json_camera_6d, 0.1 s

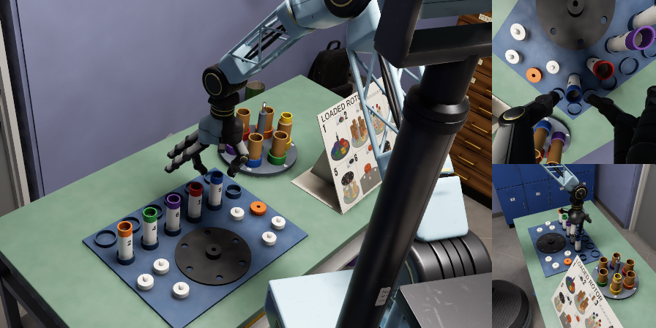R -76 12 1585, -10 78 62, -100 -8 -6, 51, tips 0 -39 176, 30 125 157, 0 36 178, -30 124 157. Camera 2007, 10 -78 -62
{"arm": {"position": [-0.076, 0.012, 1.585], "rotation": [-0.005, 0.624, -0.781, -0.995, -0.078, -0.056], "gripper": 0.051, "thumb": [0.000, -0.039, 0.176], "index": [0.030, 0.125, 0.157], "middle": [0.000, 0.036, 0.178], "ring": [-0.030, 0.124, 0.157]}}

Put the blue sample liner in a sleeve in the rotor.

{"arm": {"position": [-0.077, 0.022, 1.593], "rotation": [-0.006, 0.626, -0.780, -0.995, -0.079, -0.056], "gripper": 0.041, "thumb": [0.000, -0.034, 0.176], "index": [0.030, 0.125, 0.157], "middle": [0.000, 0.030, 0.178], "ring": [-0.030, 0.125, 0.157]}}
